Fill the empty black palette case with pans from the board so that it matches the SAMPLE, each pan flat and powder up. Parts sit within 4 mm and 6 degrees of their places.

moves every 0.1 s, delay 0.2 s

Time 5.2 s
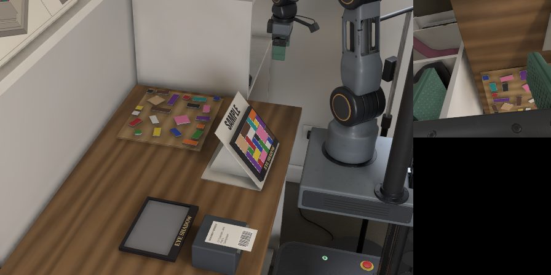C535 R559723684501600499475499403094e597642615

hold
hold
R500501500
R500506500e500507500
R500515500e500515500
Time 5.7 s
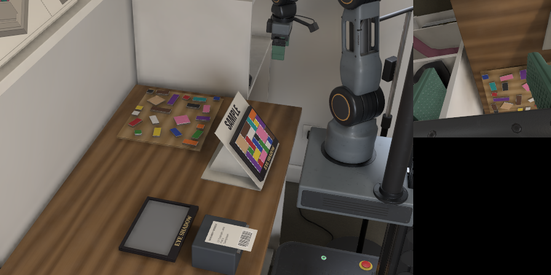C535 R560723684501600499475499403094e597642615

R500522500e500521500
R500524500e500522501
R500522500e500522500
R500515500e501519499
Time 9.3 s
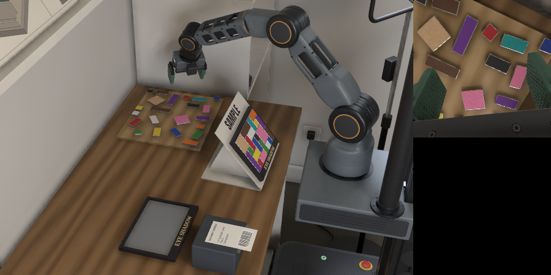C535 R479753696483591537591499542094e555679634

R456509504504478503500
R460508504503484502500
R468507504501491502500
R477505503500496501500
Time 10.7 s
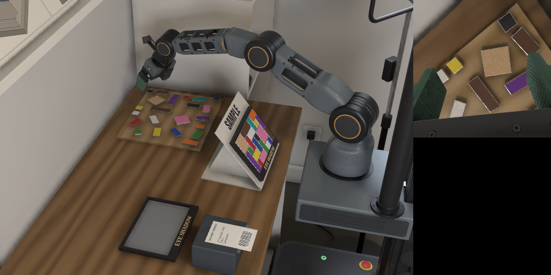C535 R454760699466588532569500572094e542700639

R503524508
R502521507501500500465
R502516505
R500511503
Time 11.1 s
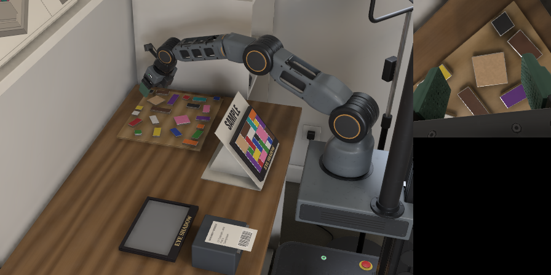C535 R455769702466588533569500572074e541704641

R500506501
hold
hold
hold
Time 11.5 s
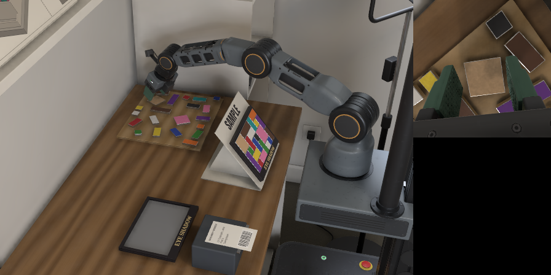C535 R455774703466588533569499572052e541706642

hold
R500503500500499500500
R500506500
R501509501
R500509500
R500507500
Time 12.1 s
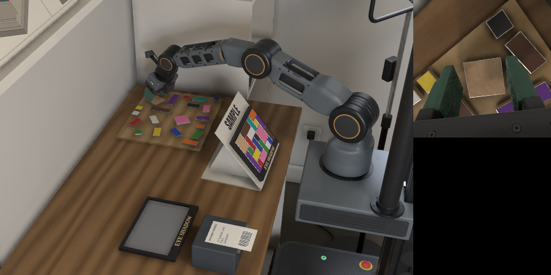C535 R455775703466588533569499573052e541707642

hold
R500501500
R500500500500500500460
R500500500500500500460
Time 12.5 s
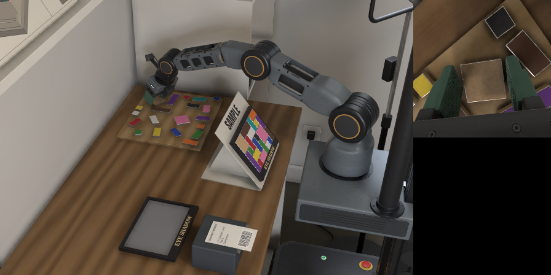C535 R455778703466588533569499573052e540708643

R500500500500500500460
hold
hold
R500500500500500500490
R500500500500500500490
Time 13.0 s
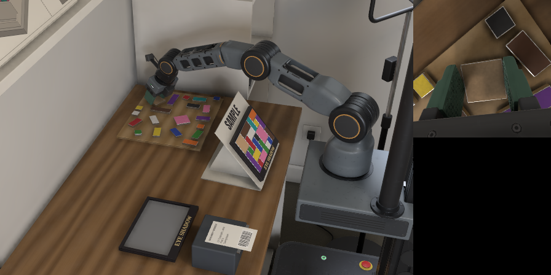C535 R455778703466588533569499573046e540708643

R500500500500500500490
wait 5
R500493497
R500487493500499500500
R500484480500498500500
R500485467499497500500
R499487455500496500500
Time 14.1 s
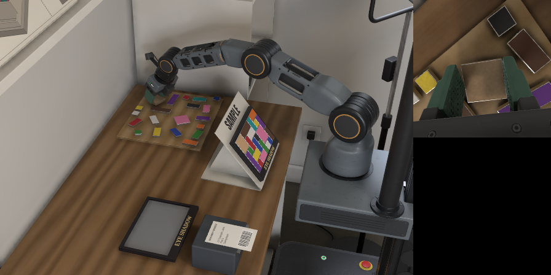C535 R455774701466588533568499573046e541703640

R499490448500496500500
R499492444500496500500
R500493444499496500500
R500495444499495499500
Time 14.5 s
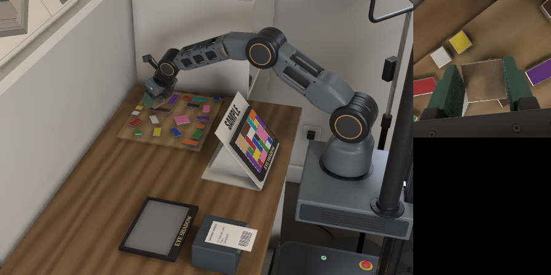C535 R455769681464588531564499577046e543689630

R499496444500495499500
R499496444500496500500
R499496444499496500500
R499497444499495500500
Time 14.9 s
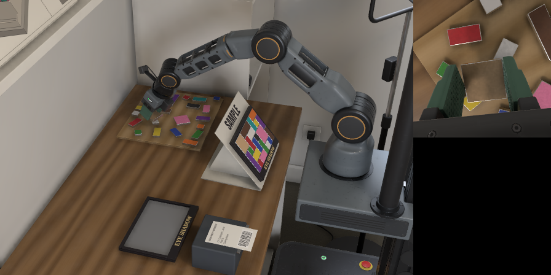C535 R455767657462588528558499581046e546681619

R499498444500495500500
R499498444500495500500
R499498444500495500500
R500499444500496500500
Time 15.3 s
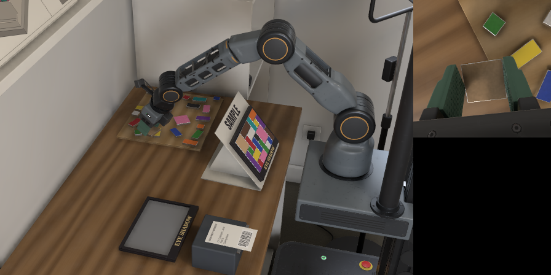C535 R455766633460588526553499585046e547677609

R500499444499496500500
R499500444499495500500
R499500444500495500500
R499500444500496500500
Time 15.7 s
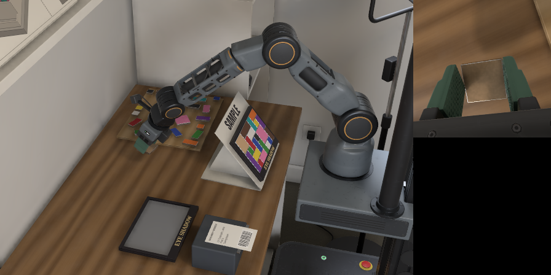C535 R454765609458588523547500588046e548676599

R499500444500495500500
R500501444499495500500
R500501444499496500500
R499501444500496500500
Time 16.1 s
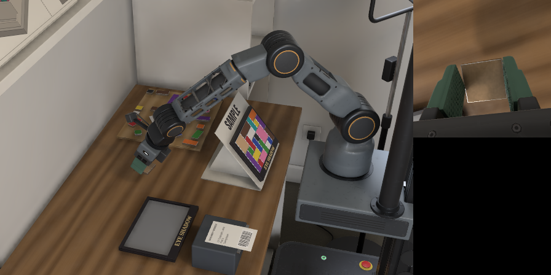C535 R454765585457588520541499591046e548678589

R499502444500495500500
R499503445500495500500
R499504444500495500500
R499505446499496500500
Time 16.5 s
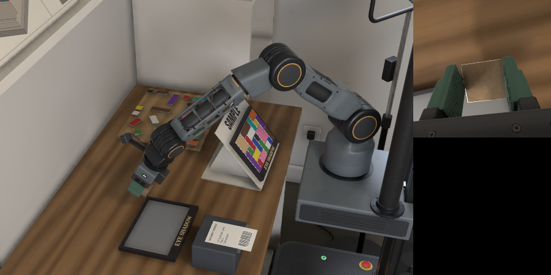C535 R454766561456588517535499594046e546684578

R500506450499496500500
R500506459500496500500
R500507467500497500500
R499507478
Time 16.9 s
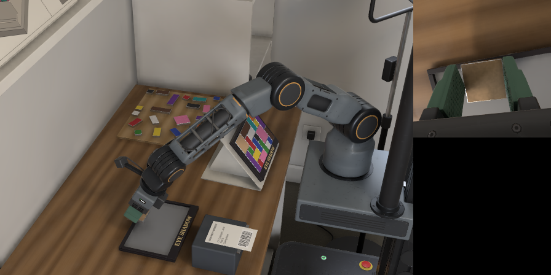C535 R454768538455588514529499596046e545692568

R500507487499499500500
R500505494
hold
hold
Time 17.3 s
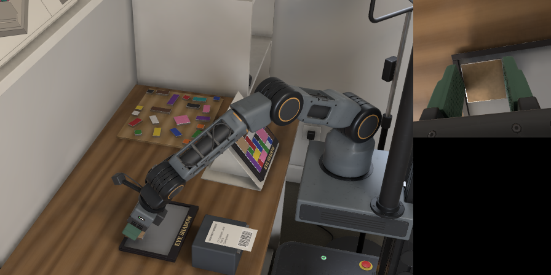C535 R454771530455588513527500596046e544697565

hold
R500501500
R499503500
R499505499501500501500
R499505499
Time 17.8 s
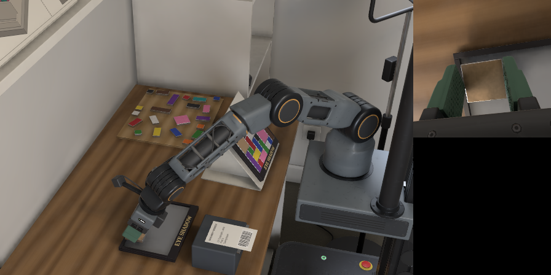C535 R454772530455588513527500596046e544697565

R500505498
R500505500
R500505500
R499505500
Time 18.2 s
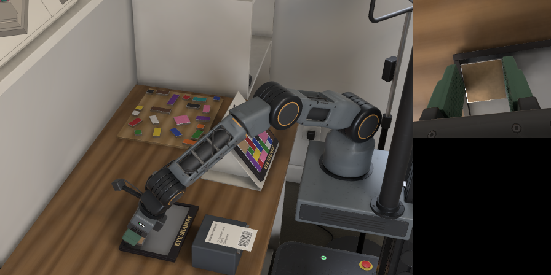C535 R453775529454588514527499596046e544699564

R498504499
R497503499
R497502499
hold
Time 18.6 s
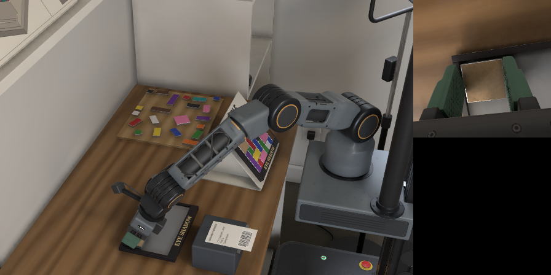C535 R453776529454588514527499596046e543701564

R499500499500501500510
R500500500500501500505
R500500500500500500500
hold
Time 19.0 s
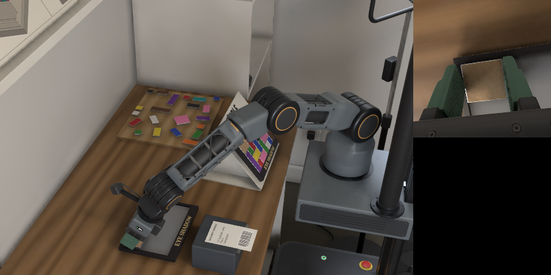C535 R452777528454588514528499596047e542702563

hold
hold
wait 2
R501494503
R501488507500502500477
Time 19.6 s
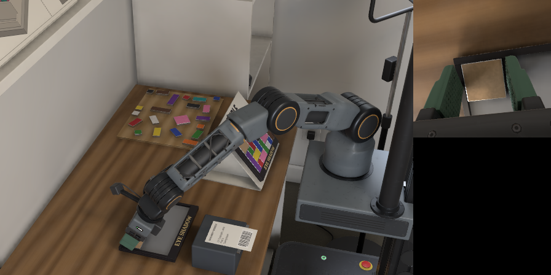C535 R452777528454588514527499596051e542702563

R502485519500505500500
R503488532500508500500
R505489544500511500500
R506491551500513499500
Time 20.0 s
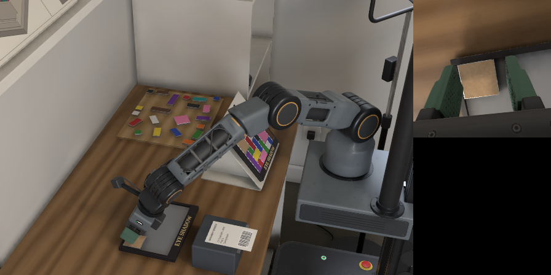C535 R453772534455588516532499595051e544695567

R506493554500514499500
R506495554500514500500
R506496554500514500500
R506496555500514500500
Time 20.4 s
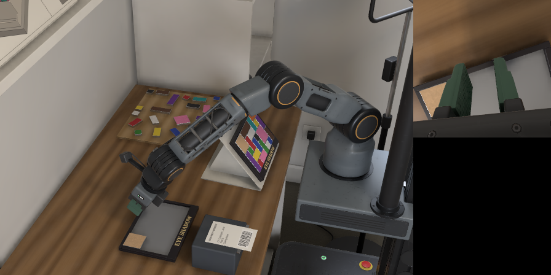C535 R455769556459588524549500587028e545686576

R506496555500514500500
R506497554501514500500
R506498554501515499500
R507498555500515499500
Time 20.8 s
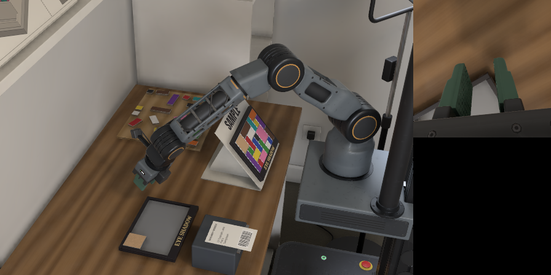C535 R458767579464588532566500575028e547680586

R507498555500514500500
R507498554500514500500
R506499554500514500500
R506500554500514500500
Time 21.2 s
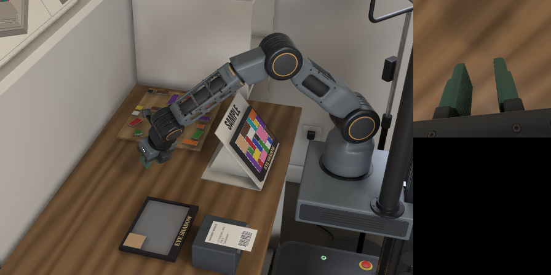C535 R460766602472588539581500559028e547678595

R507500554501514500500
R507500554501514500500
R507500554500514500500
R507500554500514500500
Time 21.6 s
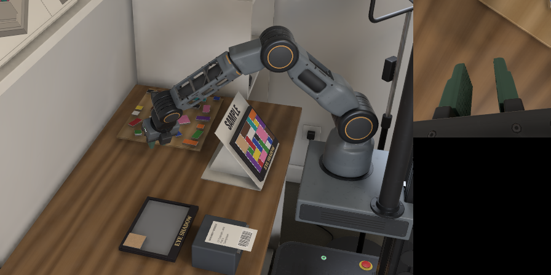C535 R463766626481588544591500541028e546678604

R506500553500514500500
R506500553500514500500
R507501554500514500500
R507502554501514500500
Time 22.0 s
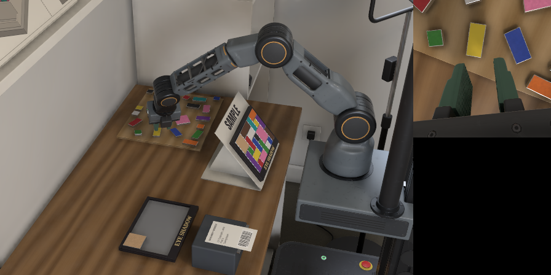C535 R466766649490588546598500521028e544682614

R507503553501514500500
R507503553500514500500
R507503554500514500500
R506504553500513500500
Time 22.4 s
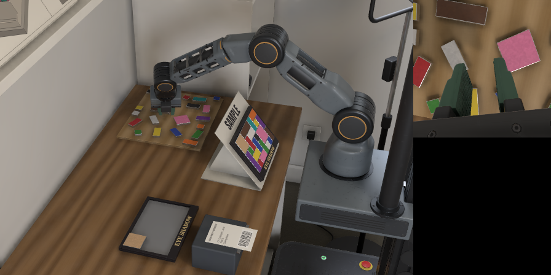C535 R469767672500588548600500500028e542689624

R506505550500513500500
R506505546501512500500
R505506538501510500500
R504507530500508500500
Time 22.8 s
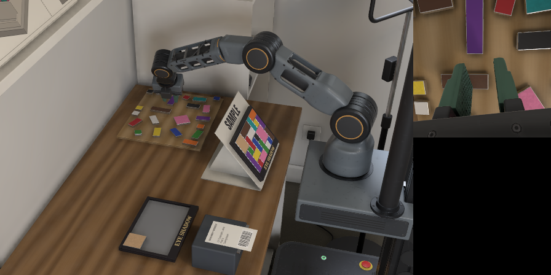C535 R472769694510588546598499480028e539701635

R502508521500505500500
R501508513501503500500
R501505505
hold
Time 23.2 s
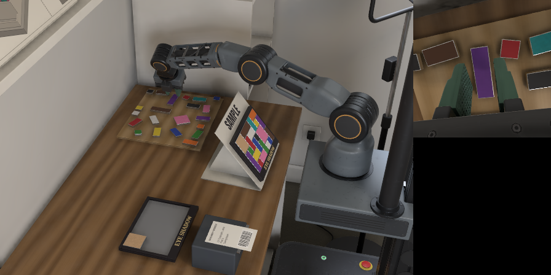C535 R473772705515588545595499470028e538713641

R500499500500500500500
hold
hold
hold
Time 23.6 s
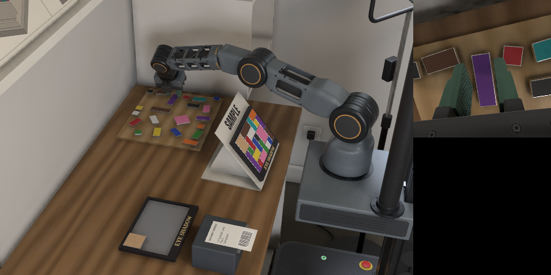C535 R473773706515588545595499469028e538713641

hold
R499500500
hold
R499500500
hold
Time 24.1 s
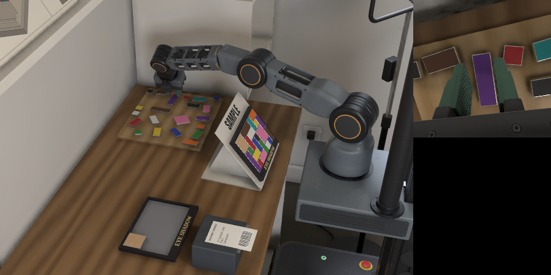C535 R473773706515588545595499469028e537714641

hold
hold
R501504500
R501509499499500499500
R500510500
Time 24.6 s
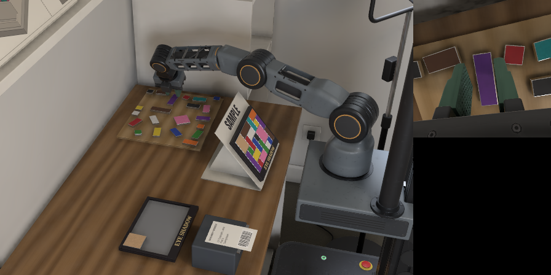C535 R473773706515588545595499469028e537714641

R500510500
R500506500
R500503500
R500501500
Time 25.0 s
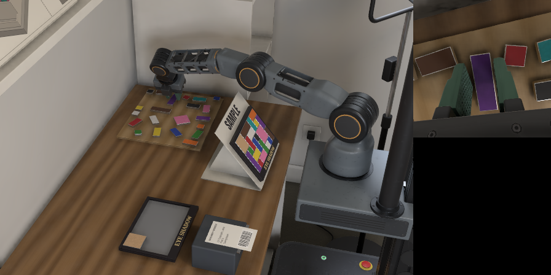C535 R473777706516588544595498469028e537717641

hold
hold
R500500500500500500472
hold
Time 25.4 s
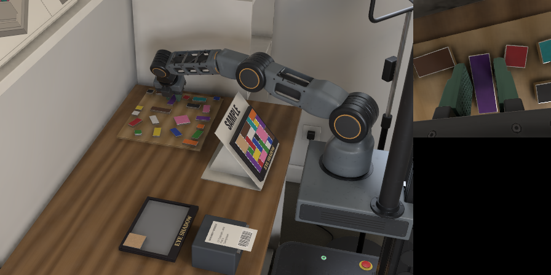C535 R473778706516588544595498469028e537717641

hold
hold
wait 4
R500494497
R499488492500499500500
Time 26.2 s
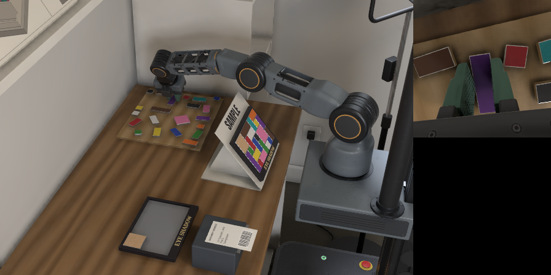C535 R473778706516588544595498469022e537717641

R498485480500495500500
R498487467500491500500
R498489455500489500500
R498491449500487500500
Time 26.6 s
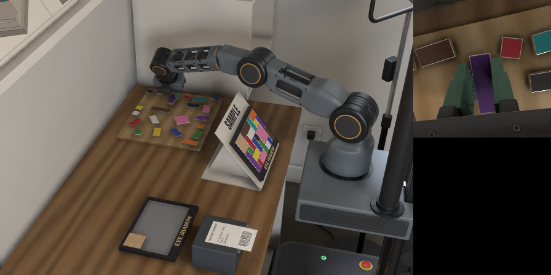C535 R473773700514588545597498474022e538705636

R498493446499487500500
R498495445499486500500
R498496444499486500500
R497497444500486500500
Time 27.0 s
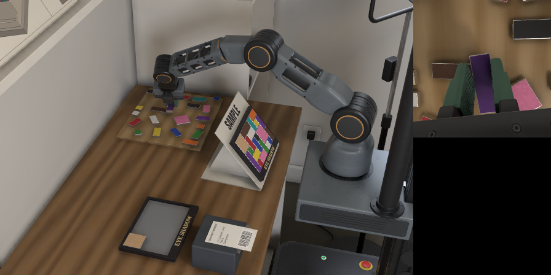C535 R472769679505588547600499493022e542688625

R497497444500486500500
R497498445500486500500
R497498446499487500500
R497498445499487500500
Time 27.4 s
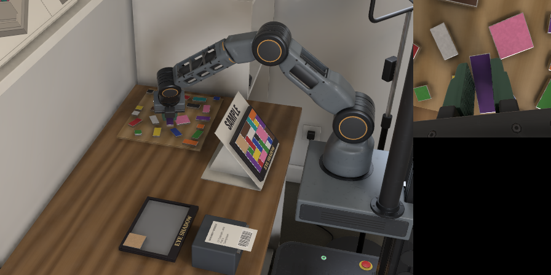C535 R471768654494588547599499514022e546680613

R497498444500486500500
R497499444500486500500
R497499445499486500500
R497500445499486500500
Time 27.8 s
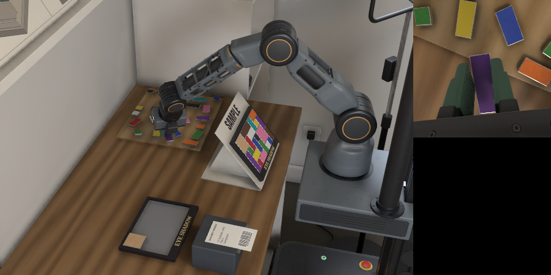C535 R469767631485588545594499534022e548676603

R498500444500486500500
R497500444500486499500
R497500445500486499500
R497501445500486500500
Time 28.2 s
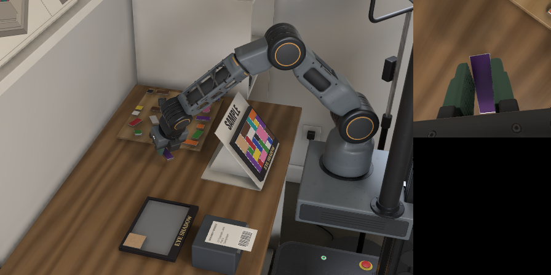C535 R468767607476588541585499553022e550675594

R497501445499486500500
R497501445499486500500
R498501444500486500500
R498502444500486500500
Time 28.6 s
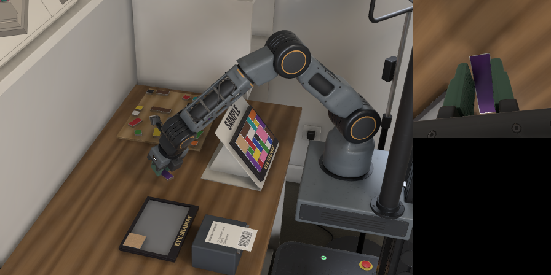C535 R467767583469588535572498569022e551676585

R498502444500486500500
R497503444499486500500
R498503445499486500500
R498504445500486500500
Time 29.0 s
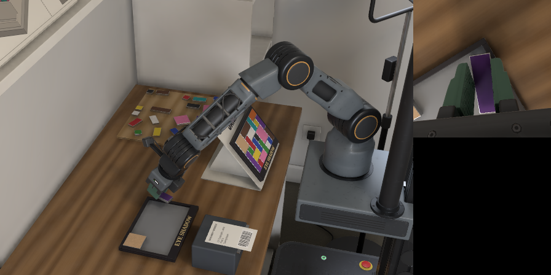C535 R466768559462588528556498583022e551680575

R498505447500486500500
R498506450500488500500
R498506458499490500500
R499507467499492500500
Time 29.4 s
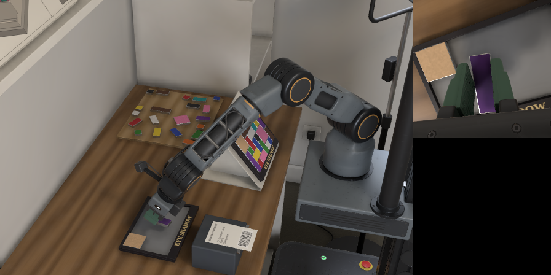C535 R465770535458588520538498592022e550688566

R499508479500494500500
R499508487500496501500
R499505494
hold
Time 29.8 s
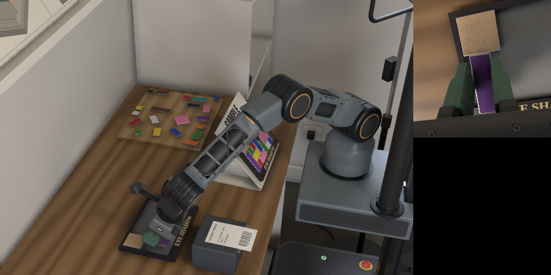C535 R465774523456588515528498596022e549693561

hold
hold
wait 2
R500501501500500499500
R500503501
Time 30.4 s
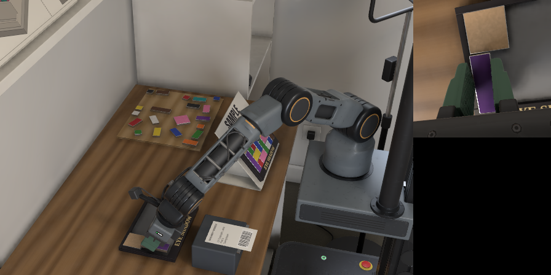C535 R465774522455588514528498596022e549694561

R500505501
R500505500
R500503499
R500502499500500500510
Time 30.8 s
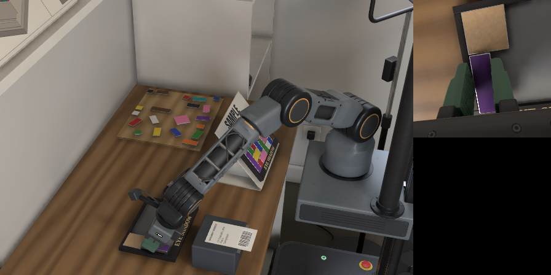C535 R465776522456589514528498596022e548695561

R500500499500500500505
hold
R500500500
hold
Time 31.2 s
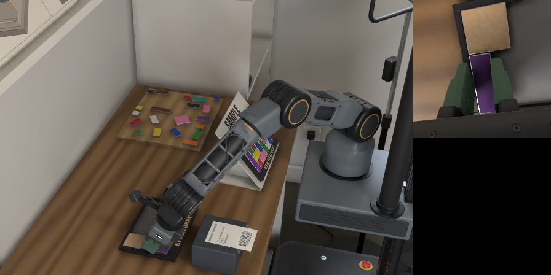C535 R465777522456589514528498596022e548695560

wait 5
R501500500
hold
hold
hold
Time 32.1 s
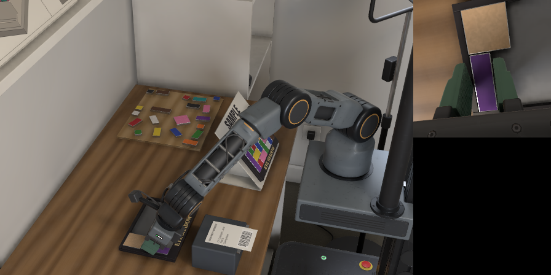C535 R465777522456589514528498596027e548695560

R500493503500502500500
R500487508500504499500
R500486521499511498500
R500489535498518497500
R500490546498524496500
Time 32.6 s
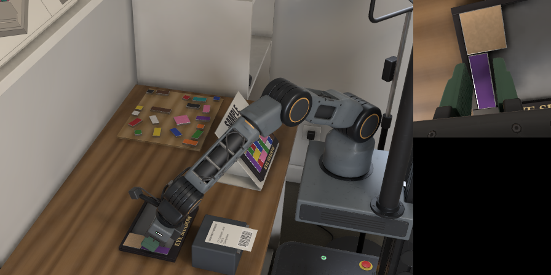C535 R465773524457589516532498595027e549692562

R500492552497528495500
R500495554496530495500
R500495555496529496500
R501496554496529496500
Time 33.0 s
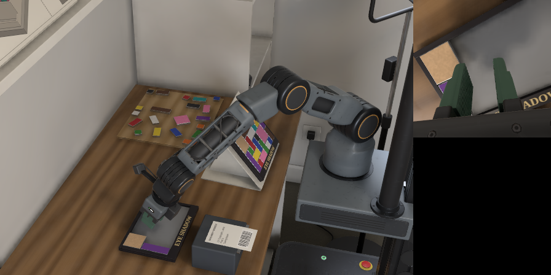C535 R465770544471592526564499577027e547688571

R500497553495529497500
R500498553495530498500
R500498553495529498500
R500498553494529498500
